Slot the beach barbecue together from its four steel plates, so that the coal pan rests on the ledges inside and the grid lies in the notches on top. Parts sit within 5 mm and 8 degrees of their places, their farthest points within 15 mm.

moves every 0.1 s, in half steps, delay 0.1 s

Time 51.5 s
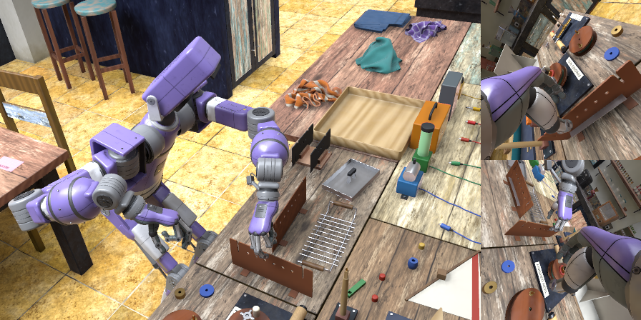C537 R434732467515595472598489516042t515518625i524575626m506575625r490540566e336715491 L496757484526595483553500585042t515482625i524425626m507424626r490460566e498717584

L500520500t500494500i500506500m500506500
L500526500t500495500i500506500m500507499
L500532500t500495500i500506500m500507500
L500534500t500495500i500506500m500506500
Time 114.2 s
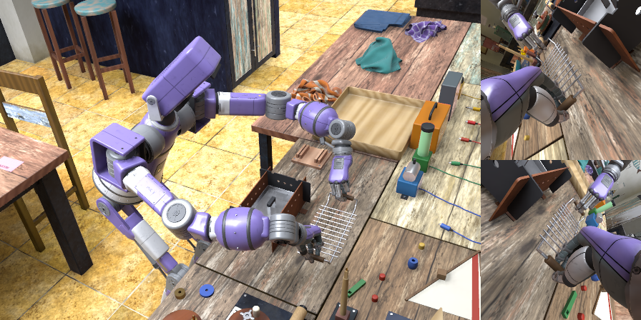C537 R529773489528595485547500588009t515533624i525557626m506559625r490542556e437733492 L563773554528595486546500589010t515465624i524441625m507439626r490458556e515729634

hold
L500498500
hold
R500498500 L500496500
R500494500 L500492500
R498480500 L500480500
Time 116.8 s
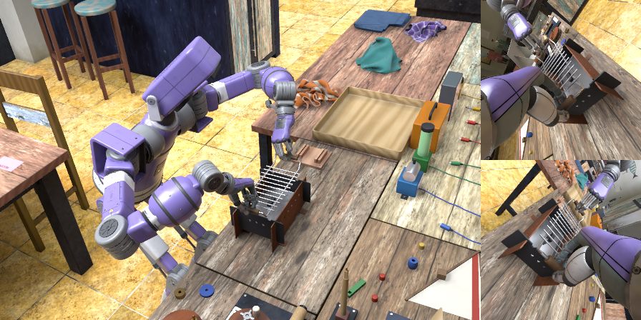C537 R483751517531594483549500587009t515533625i524557626m506559625r490543556e396729474 L519750581531593483548499588010t515465624i524441625m507439626r490457556e500720679

R500504500
hold
hold
hold
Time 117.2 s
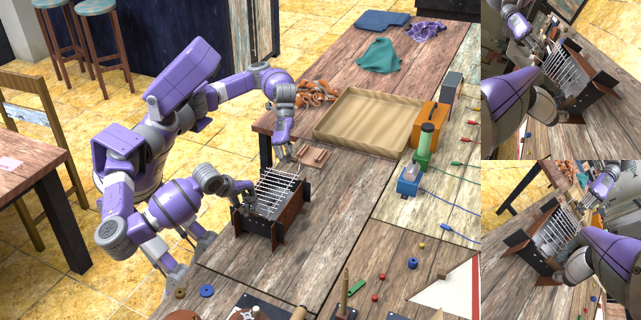C537 R483752517531594483549500587009t515533625i524557626m506559625r490543556e396729474 L519751581531594483548499587010t515465624i524441625m507439626r490457556e500720679

hold
R500500500 L502500500
R500502500 L502502500
R500504500 L502506500500502500500
R500510500 L502512500
R500514500 L502516500i499505499m499510495
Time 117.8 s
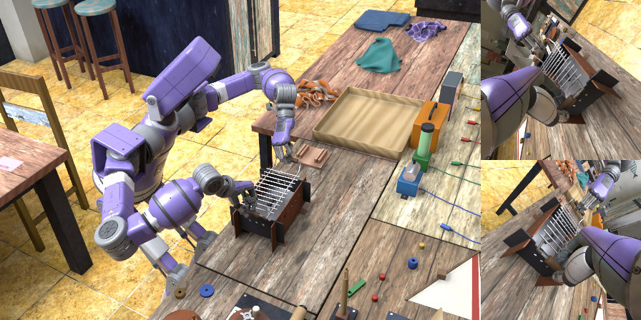C537 R483753517531594483549500587009t515533625i524557626m506559625r490543556e396730474 L519753581531594483549499587010t515465624i524441625m507440626r490457556e500720679

R500518500 L500520500
R500518500 L500518502
R500516500 L500514502
R500510500 L500508500
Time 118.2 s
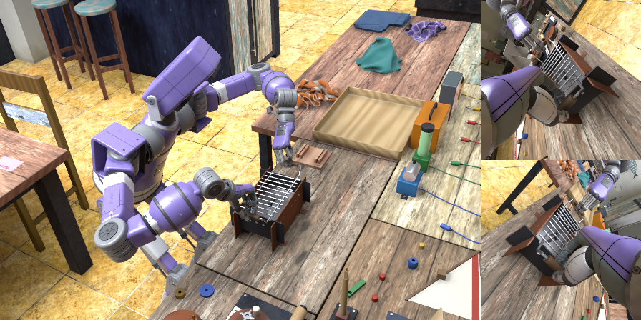C537 R483756517531594483549500587009t515533625i524557626m506559625r490543556e395731474 L519756581531594483549499587010t515465624i524440625m506440625r490457556e500721679

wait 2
L500500500
hold
Rt500513496i498492497m500495498 Lt501489497i499504499m500508497
Rt500504499i499497499m500498499 Lt500496499i500501500m500503499
R500500500500502500500t500499500i500501500m500501500 Lt500501500i500499500m500499500
Rt500499500i500501500m500501500 Lt500501500i500499500
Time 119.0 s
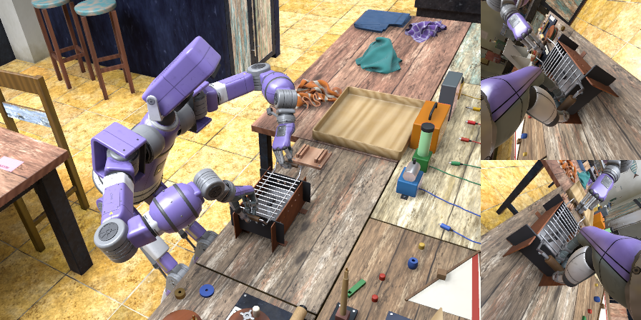C537 R483757517531594483549500587011t514533625i524557626m506560625r490543556e395732474 L519757581531594483549499587011t515466624i523440625m507439626r490457556e500722679

R500498500t500498500i500502500m500502500 L500498500t500502500i500498500m500498500
R500492500t500498500i500502500m500502500 L500492500t500502500i500497500m500498500
R500484500t500495500i500507500m500505500r500499502 L500484500t500506500i500494500m500495500r500501501
R496462499t501491499i500512499m500511500r500499505 L499462504t500511500i500490500m500490500r500501505
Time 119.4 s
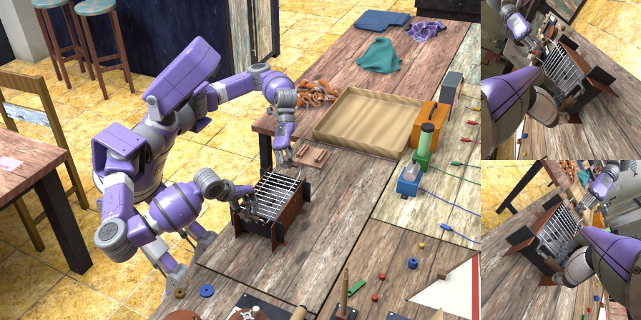C537 R483755517531594483549500587018t514529625i524561626m506563625r490543556e395731474 L519755581531594483549499587019t515469625i523436625m507436626r490457556e500721679

R487440497t501487499i500515499m500515500r500497506e500470498 L497440513t500515500i500486500m500486500r500501505e497478507
R468424492t500489500i500513499m500513500r500498506e483462495 L490424533r500501505
R446418487t500493500m500506500r500499505e464460495 L487418556r500501505
R425432483 L481432574r500501504
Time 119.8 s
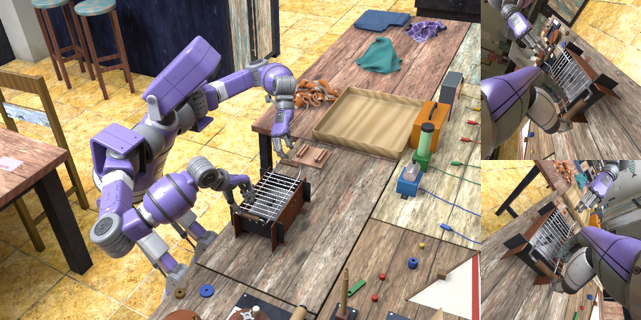C537 R479744516531593483549500587045t515517624i524577625m506578625r490540563e394726473 L518743586531593483549499587045t515483625i524423625m507422626r490459562e499718680

R418450480r500500502 L480452580r500501503
R431472484 L483474567
R455490489r500500501 L489488545
R480500494 L497498523500500502500
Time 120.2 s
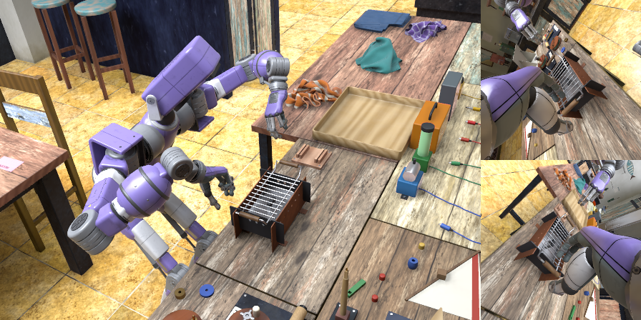C537 R464734513531593483549499587048t515515624i524578625m506578625r490540566e379721473 L514734601531593483549500587048t515484625i524422625m507422626r490460566e489717691

hold
R500500498
hold
hold
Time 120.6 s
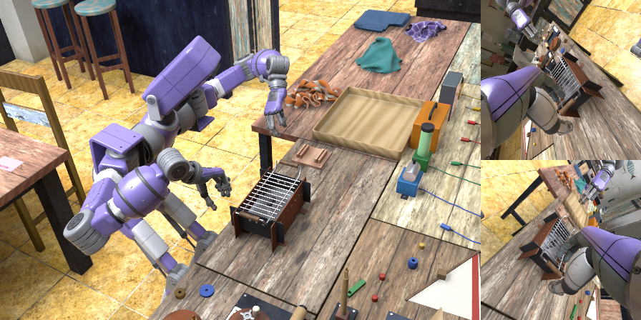C537 R463734512531594483549500587048t515515624i524578625m506578625r490540566e378721473 L514734602531594483549500587048t515484625i524422625m507422626r490460566e488717692

hold
hold
hold
hold
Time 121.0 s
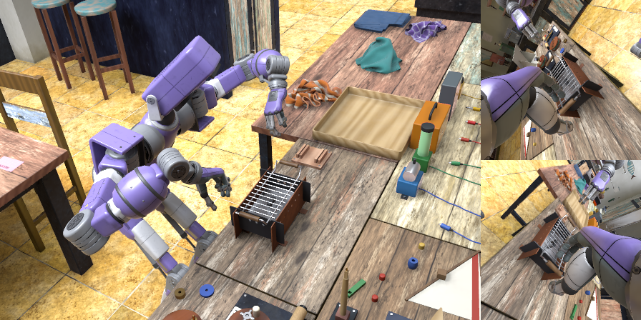C537 R463734512531594483549500587048t515515624i524578625m506578625r490540566e378721473 L514734602531594483549500587048t515484625i524422625m507422626r490460566e488717692

hold
hold
hold
hold
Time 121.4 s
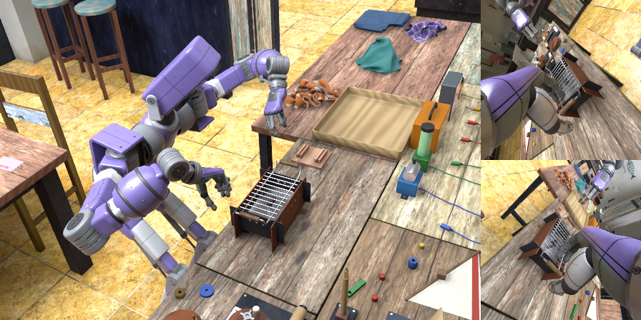C537 R463734512531594483549500587048t515515624i524578625m506578625r490540566e378721473 L514734602531594483549500587048t515484625i524422625m507422626r490460566e488717692

done
